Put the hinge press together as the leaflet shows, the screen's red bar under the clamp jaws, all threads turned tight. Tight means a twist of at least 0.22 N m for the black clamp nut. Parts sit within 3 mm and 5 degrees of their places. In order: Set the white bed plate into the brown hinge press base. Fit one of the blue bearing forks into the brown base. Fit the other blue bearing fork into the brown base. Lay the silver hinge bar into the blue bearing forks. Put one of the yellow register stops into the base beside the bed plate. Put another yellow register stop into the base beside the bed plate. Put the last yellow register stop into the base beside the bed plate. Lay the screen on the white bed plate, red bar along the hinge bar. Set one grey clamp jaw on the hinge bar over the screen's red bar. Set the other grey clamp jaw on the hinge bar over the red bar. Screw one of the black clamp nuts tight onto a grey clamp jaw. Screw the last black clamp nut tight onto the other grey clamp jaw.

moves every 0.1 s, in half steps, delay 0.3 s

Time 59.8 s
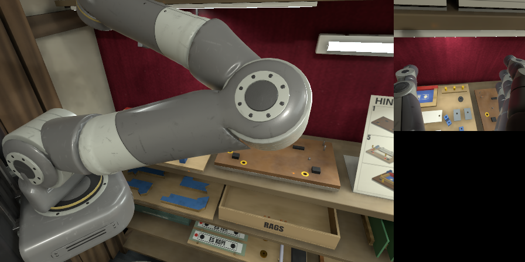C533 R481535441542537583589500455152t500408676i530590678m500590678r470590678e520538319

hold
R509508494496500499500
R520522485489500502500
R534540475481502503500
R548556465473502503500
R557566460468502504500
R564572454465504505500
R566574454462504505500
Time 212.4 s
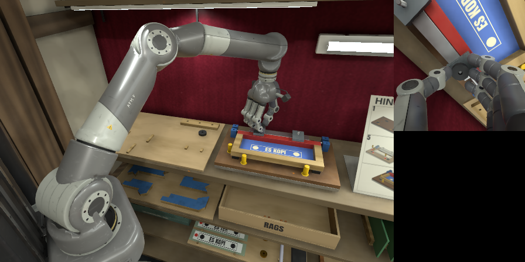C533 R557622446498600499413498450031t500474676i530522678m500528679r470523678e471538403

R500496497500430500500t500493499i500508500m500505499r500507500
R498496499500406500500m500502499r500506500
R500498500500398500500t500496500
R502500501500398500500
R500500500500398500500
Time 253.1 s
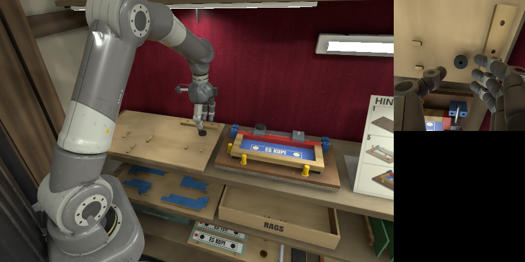C533 R500629462500600500526500596047t500463676i530535678m500534678r470534678e461517382

hold
hold
R500512500500504500500
R498524499500506500500
R498530499
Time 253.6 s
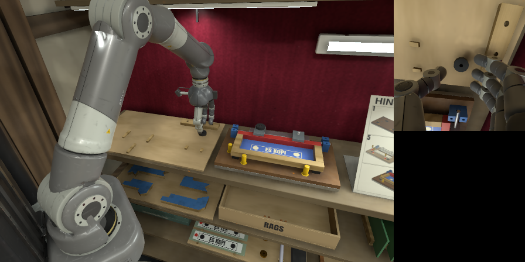C533 R500630462500600500526500596047t500463676i530535678m500534678r470534678e462518382

R500530500500502500500
R501526498
R500520500
R498510499
hold
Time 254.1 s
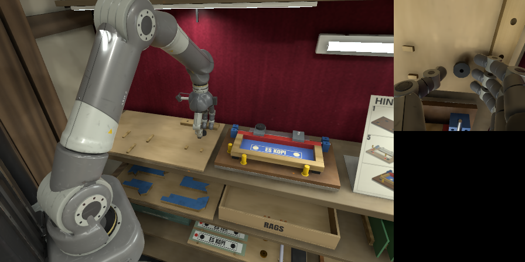C533 R500637462500600500529500596047t500463676i530535678m500534678r470534678e463519384

hold
Rt500504500i500496500m500497500r500497500
Rt500512500i500488500m500489500r500489500
Rr500489500
Rt500501500i500499500m500500501r500500501
Rt500504499i500499500m500499500r500499500
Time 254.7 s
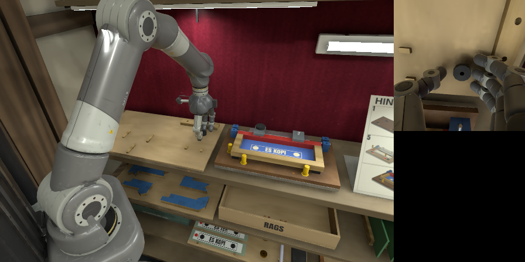C533 R500639462500600500529500596047t500464676i530534678m500534678r470534678e464520385

Rt500507498i500498499m500496499r500498499
Rt500513496i500493498m500492498r500493498
hold
Ri500495499m500491498r500496499
Rt500508498m500489497r500497500
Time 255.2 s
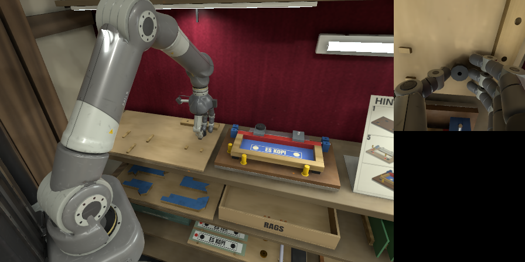C533 R500639462500600500529500596031t500473675i530526678m500527678r470526678e463520385

hold
R500496500m500488497
R500480500i500499500r500499500
R500460500
R501444498
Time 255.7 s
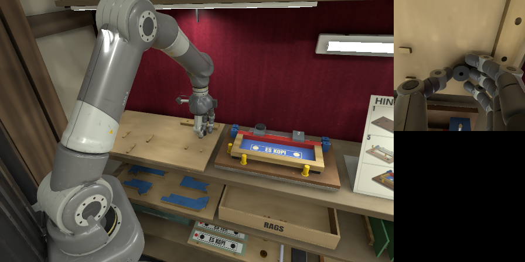C533 R500639462500600500529500596029t500477675i530519676m500529679r470520677e463520385

R503436500
R507436497501498498500
R512438496505494493500
R525448493505488489500
R535456488509486484500
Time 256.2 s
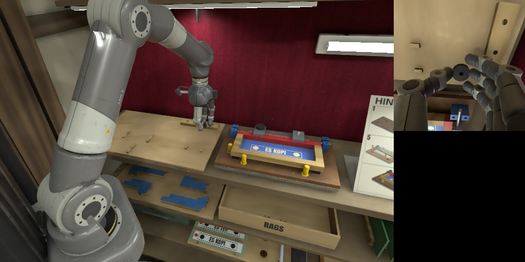C533 R500626462500600500529500596029t500477675i530518676m500529679r470519677e460516380

R549470485512482479500
R557480481516476474500i500499500m500487497r500499500
R563492480518474471500
R566498478518472471500
R570500476516472470500
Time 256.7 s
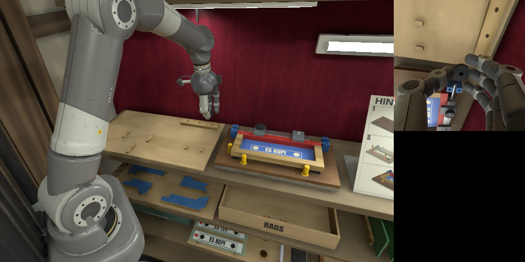C533 R508614460512599508517490598029t500477675i530518676m500529679r470519677e456511372

R576502475515470469500
R583502475508468471500
R592500474502466472500
R598500475493466475500
R599500474484466481500
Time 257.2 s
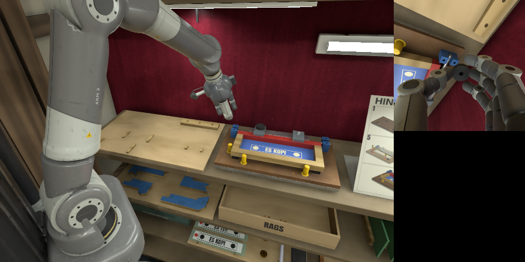C533 R530613454534589531482474595028t500477675i530517676m500528679r470518676e454507361

R600500475478466490500
R598500475476466496500
R593500479475468504500t500508498m500486496
R586498482473470511500
R577498483474472516500
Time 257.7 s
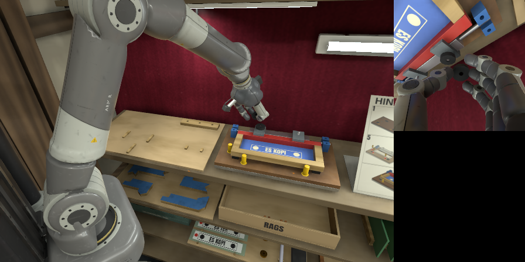C533 R555613447538586533451489586028t500477675i530517676m500528679r470518676e466511361

R566500485476474517500
R558500487480478515500
R551500489482482512500
R547498492482482512500
R541502494485484511500
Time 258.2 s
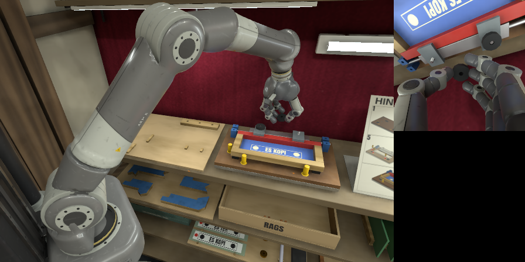C533 R578613442518597518427501568028t500477675i530517676m500528679r470518676e492530368

R532506496487490508500
R526504494489492505500
R522506496491490506500
R517518497494492505500
R510528500496496502500
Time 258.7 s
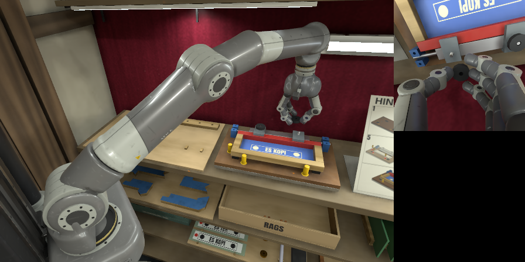C533 R589613439507600506418502557028t500477675i530517676m500528679r470518676e504552380

R504516498
R501504498
hold
R500500500499500502500
hold
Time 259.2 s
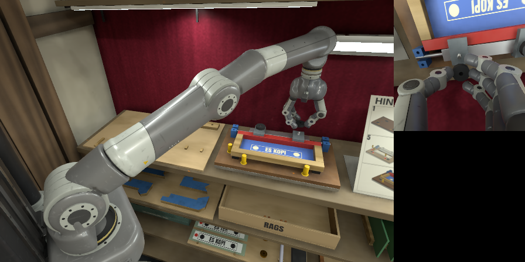C533 R592617438504600502415502552028t500477675i530517676m500528679r470518676e508562384

R502502501
hold
R501502498
R498504486499500502500
R491504472498500503500
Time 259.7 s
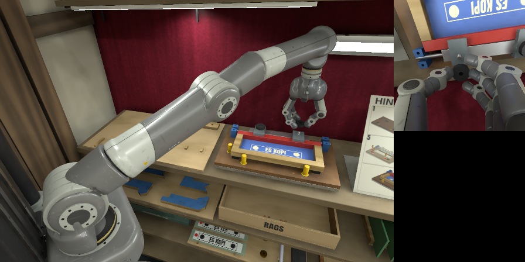C533 R592617438503600502415502552028t500477675i530517676m500528679r470518676e508564385

R491502472498500503500
R493502483
R496510492499502502500
R498512496
R500514500
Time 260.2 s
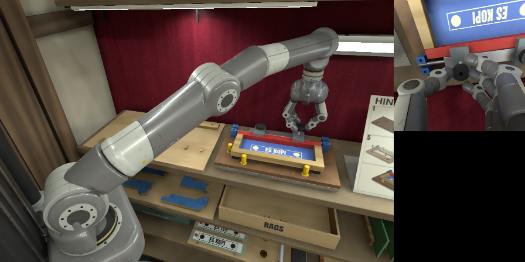C533 R591618433501600500415501552028t500477675i530517676m500528679r470518676e507557381

R502516501t500507498
hold
hold
hold
R501504498500542500500
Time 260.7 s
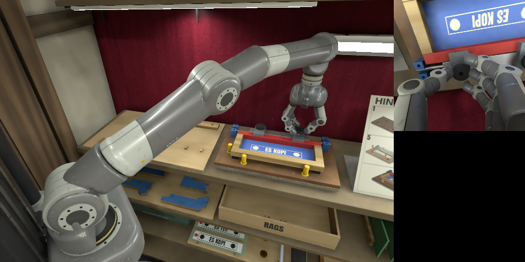C533 R590622433500600500415500553028t500476675i530517676m500528679r470518676e507556379

R500504497500584500500
R498504499500598500500
R498504499500600500500t500507498
R498504499499600502500
R498504499499600502500
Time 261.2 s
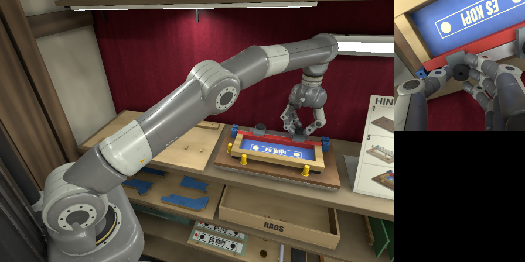C533 R590622432500600500436500576028t500476676i530517676m500528678r470518676e507555380

R498504499500600500500
R498504499500600500500
R500504500500600500500
R500504500499600502500
R500504500499600502500
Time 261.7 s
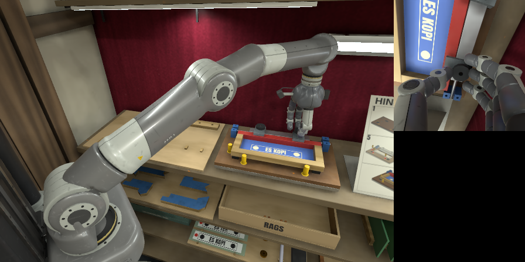C533 R589622433500600500534500594028t500476676i530517676m500528678r470518676e505554382

R500504500500600500500
R500504500500600500500
R500504500499600502500
R500504500499600502500
R500504500500602500500
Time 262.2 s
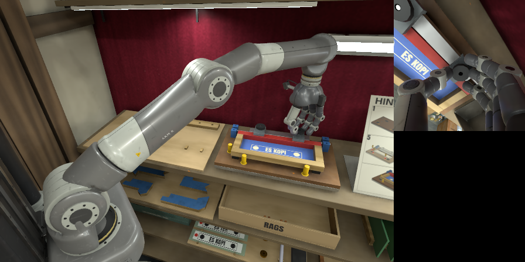C533 R589622433500600501593500536028t500476676i530517676m500527678r470518676e503554384

R500504500500600500500
R502504501499600502500
R502504501499600502500
R503504500500600500500
R501504498500600500500
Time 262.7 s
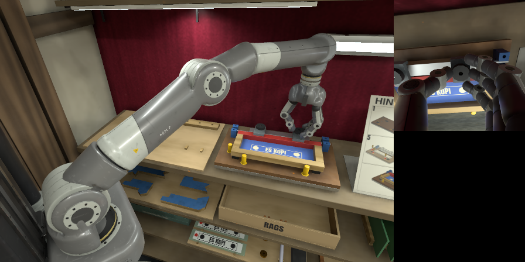C533 R589622434500600501578500437028t500476676i530517676m500527678r470518676e502556387

R501504498500600500500
R503504500500600500500
R501504498502600501500
R501504498502600501500
R501504498500600500500e499502504
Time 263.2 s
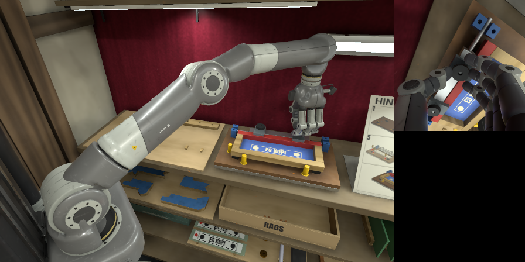C533 R590622434500600500503500400028t500475676i530517676m500527678r470518676e501556389

R501504498500600500500
R501502498500570500500
R500504500500528500500
hold
hold
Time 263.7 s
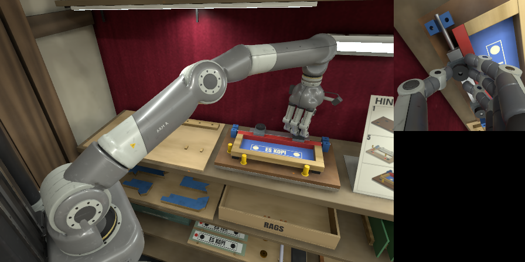C533 R590622433501600501420501440028t500475676i530517676m500527678r470518676e500557391

Rt500507498m500489497
R498502499499500502500t500503499m500495499
Rt500499500m500501500
R498504499500494500500t500498500i500502500m500502500r500502500
R500502497500460500500t500497500i500504500m500503500r500504500
R500498497500422500500t500497500i500505500m500504500r500505500
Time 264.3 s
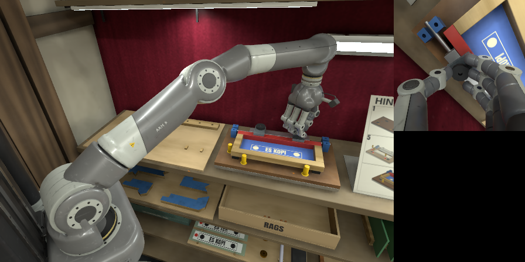C533 R590622433501600500414501450029t500475676i530517676m500527678r470518676e500558391

R500496500500404500500t500492500i500511501m500507500r500511501
R499496502500400500500t500492499i500511501m500504500r500510501
R500500500500398500500t500493499i500509501m500501499r500508501
R501500498500398500500t500498500i500505501m500499500
R501500498500398500500i500503501m500499500r500502501
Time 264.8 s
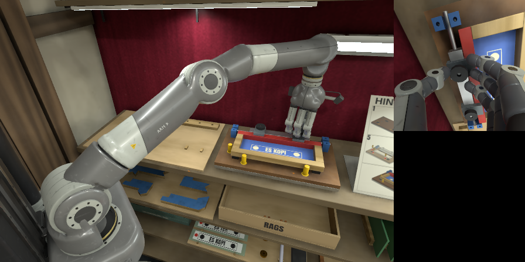C533 R590622433500600500457500410042t500468676i530525677m500533678r470526677e501557390

R500500500500398500500
R500500500498398499500t500501500r500501500
R500500500498398499500
R499500502500398500500
R500500500500398500500
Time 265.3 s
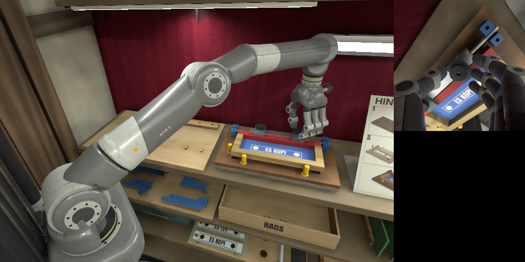C533 R591622433500600500552500414045t500464676i530532678m500533678r470532678e503556387

R500498500500400500500
R499498502500398500500
R500500500501398498500
R501500498501402498500
R500498500500404500500
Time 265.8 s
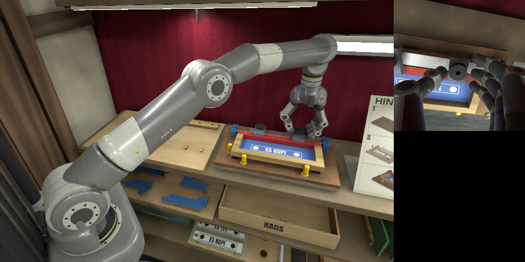C533 R590622433501600500599499486045t500465676i530532678m500533678r470532678e503555385

R499500502500402500500
R500502500500402500500
R500500497501404498500
R500500500500404500500
R500498500500404500500
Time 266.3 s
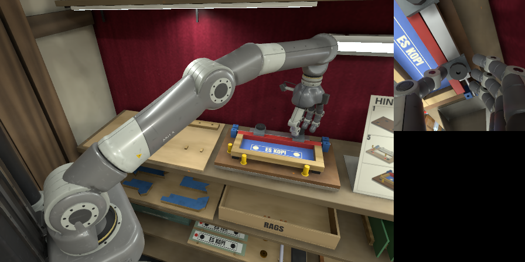C533 R590622433501600502568498573045t500465676i530532678m500533678r470532678e505554382

R499502502500406500500e511508488
R498500499500406500500
R501498498500408500500
R499502502500408500500t500503500i500498500m500497500r500498500e511516491
R500504500500406500500t500504499m500498500r500499500e519522484
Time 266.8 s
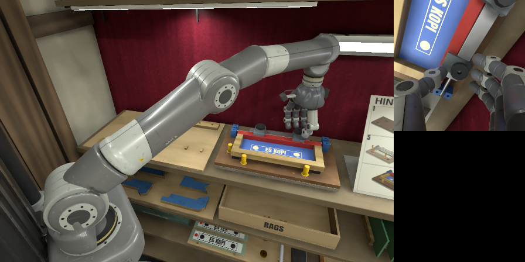C533 R590622433499600502482498598045t500465676i530532678m500533678r470532678e507555379

R502502497502406501500t500503500i500497500m500497500r500497500e520526485
R504502498502436501500t500505500i500495500m500495500r500496500
R500502500500476500500m500495500r500496500
R499500502t500501500i500501500m500499500r500501500
Rt500502499i500500499m500499499r500500499
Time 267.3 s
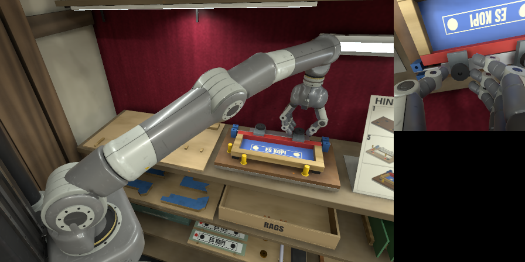C533 R590622433497600502412497547040t500467676i530530678m500531678r470531678e511560376

Rt500506498i500498499m500497499r500498499
Rt500510497i500495499m500494498r500495499
hold
Rt500508498i500495500m500493499r500495500
Rm500492498
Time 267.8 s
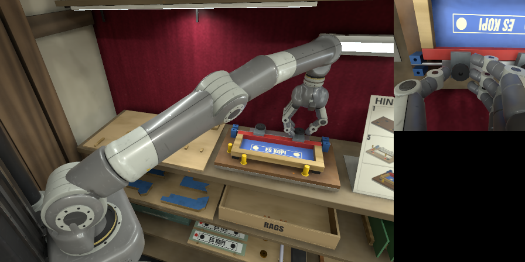C533 R591622433497600501407497537034t500471675i530527677m500528678r470528677e511561377

Rt500507498i500497499m500491498r500497499
Rt500507498i500497499m500490498r500497499
R498500499500504500500
R498500499500534500500
R500500497500572500500t500508498e488480506
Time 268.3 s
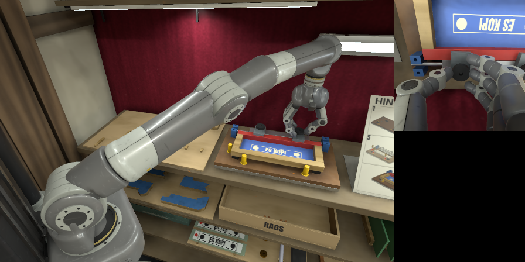C533 R591622433497600501407497537029t500476674i530521677m500528678r470522677e511561377

R500500497500594500500e480472515
R498500499500600500500m500490497e474472523
R497500498500600500500e474472526
R497500500500598500500
R497498500500594500500
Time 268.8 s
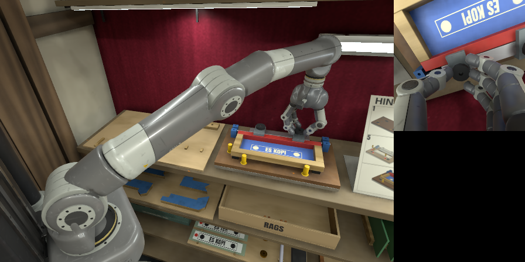C533 R590622432498600503442497581029t500476675i530519676m500528678r470520676e507556379

R497500500500592500500
R496500502500594500500
R496498502500594500500
R496500502500596500500
R498500503500598500500
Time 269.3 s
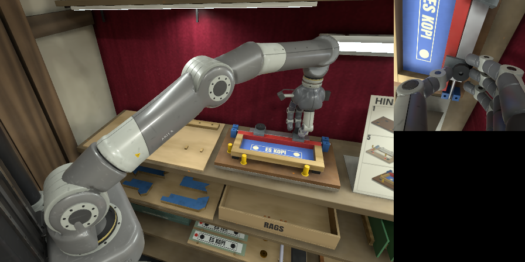C533 R590622432500600503521497598029t500476675i530519676m500528678r470520676e503552382

R498498503500598500500
R498500503500598500500
R498500503500600500500
R500498503500602500500
R500498503500602500500i500499500m500488497r500499500
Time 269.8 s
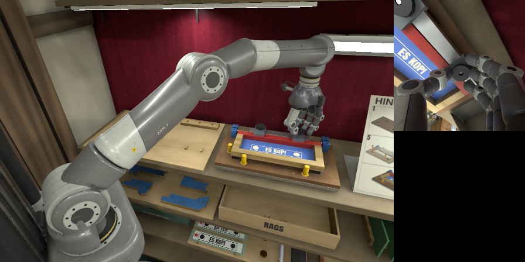C533 R589622433502600502591497541029t500476675i530519676m500528678r470520676e500550385

R500500503500602500500
R502500501500600500500
R502498501500602500500t500507498
R502498501500604500500t500506499m500489498r500500501
R503500500500606500500i500501501
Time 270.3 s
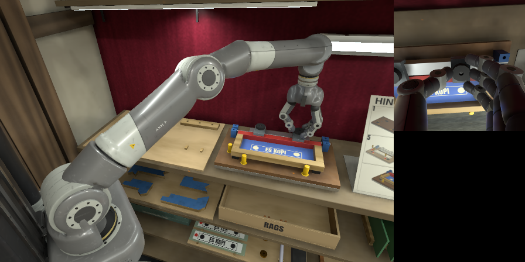C533 R589622434503600499585497448029t500477675i530519676m500528678r470520676e499553390

R502498501503604500500t500505499m500491498r500501501
R502500501503602500500t500504499i500502501m500492498r500502501
R501500498501602498500t500502499m500493498
R501500498501602498500t500501500i500503501r500503501
R501500498504602498500t500500499m500494499
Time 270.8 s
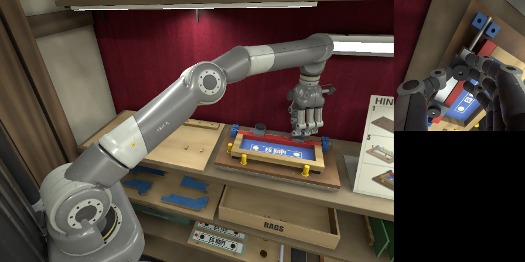C533 R590622434501600498492498400029t500476676i530520677m500528679r470520677e501560393

R501500498504598498500m500495499
R500500500503562500500r500502500
R500500500500522500500t500503500m500495499r500501500
Rt500506498i500499499m500493498r500499499
Rt500509498i500497499m500492498r500497499
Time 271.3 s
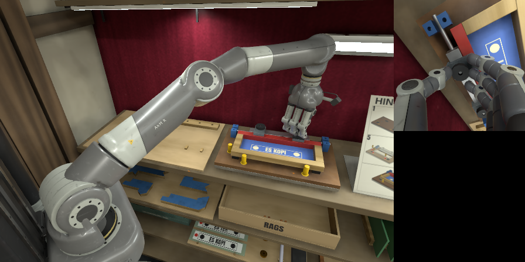C533 R590622434501600500415501447031t500474676i530522678m500527679r470523678e499559395

Rt500507498m500493498
Rt500502499i500500501m500497499r500500501
R498500499t500498500i500502501m500501500r500502501
R500500497t500497500i500504501m500502500r500504501
R500498497500494500500t500496500i500505500m500503500r500505500
R501498496499460502500t500496500i500506500m500504500r500506500
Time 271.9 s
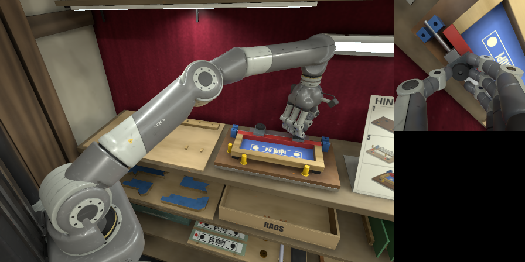C533 R590622434501600500413501450030t500474675i530521678m500528679r470522678e499559395

R500496497497422500500t500493500i500509500m500505500r500508500
R501498498497404500500t500495500m500503499
R499498502497400500500
R500500500499400502500
R501498498498402503500t500499500
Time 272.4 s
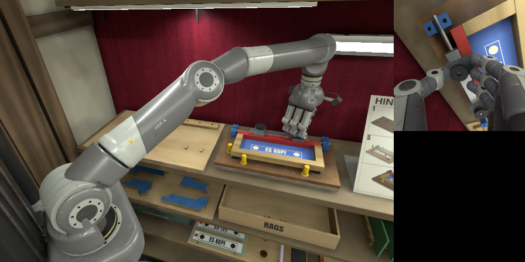C533 R590622433500600499433500426039t500469676i530528678m500532679r470528678e499559394

R503498500499400502500
R502502501500396500500
R498500499500396500500m500499500
R498500499500396500500
R502498501500396500500
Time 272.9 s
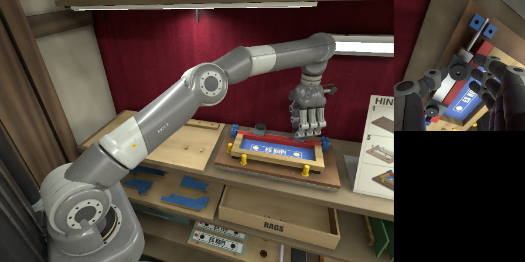C533 R591622433501600498532498405044t500466676i530532678m500533678r470532678e501558391

R500498500500398500500
R500500500500400500500
R500500500500402500500
R500500500500400500500
R500500500500400500500
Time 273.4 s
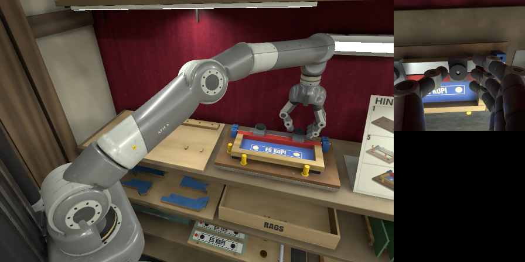C533 R591622433502600499594498467044t500465676i530532678m500532678r470532678e501555389

R500500500500402500500
R500500500500404500500
R500498500500404500500
R498498499500406500500
R498500499500406500500
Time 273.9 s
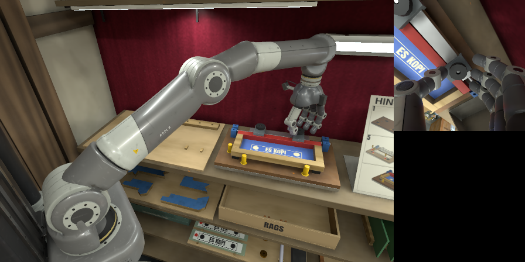C533 R590622433502600502581497558044t500465676i530532678m500532678r470532678e502553385

R500500500500404500500
R500500500500404500500
R500502500500406500500
R500500500500406500500
R500500500500404500500t500501500i500499500r500499500
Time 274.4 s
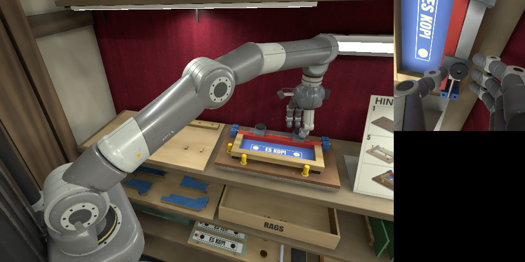C533 R590622433500600503493497600044t500465676i530532678m500532678r470532678e505555382

R501504498500402500500t500505499i500497499m500498500r500497499e522522486
R503504500500420500500t500505500i500495500m500496500r500495500e523524482
R502502497500460500500m500496500r500495500
R498500499t500504500i500496500m500496500r500496500
Rt500501500i500501500m500499500r500501500
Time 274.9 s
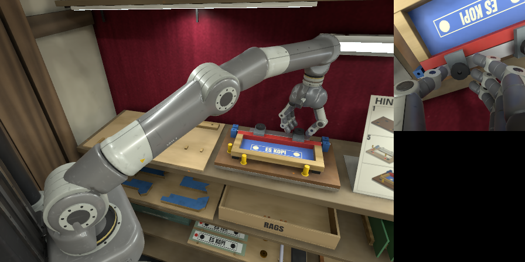C533 R590622433498600502417497556041t500467675i530531678m500531678r470531678e509559379

Rt500504499i500499500m500498500r500500499
Rt500507498i500498499m500496499r500498499
Rt500509497i500496499m500495498r500496499
Rt500509497i500494498m500493498r500494499
Ri500495499m500492498
